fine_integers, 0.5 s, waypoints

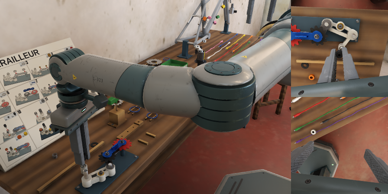R 327 -501 1009, 0 0 -100, -56 -83 0, 128. L 463 689 842, 0 -1 -100, -18 98 -1, 15. Base. Camera 3 1075 1323, 49 -74 -46, -83 -56 0
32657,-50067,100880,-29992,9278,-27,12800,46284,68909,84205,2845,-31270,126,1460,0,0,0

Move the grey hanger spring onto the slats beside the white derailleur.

32639,-49961,100937,-30000,9280,-25,12800,46230,69217,84036,6101,-30800,13,2960,-1,13,3
